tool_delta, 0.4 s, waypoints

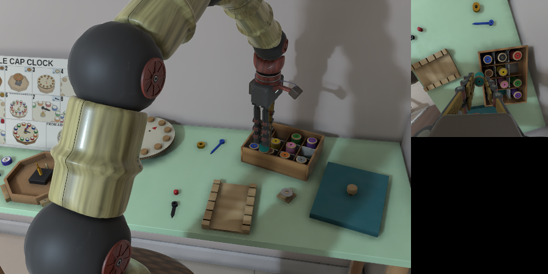R 129 713 931, -1 100 -1, 56 1 83, 28. Base. Camera 843, -3 61 79, 100 5 0

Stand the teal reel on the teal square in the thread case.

R402592504499500500473
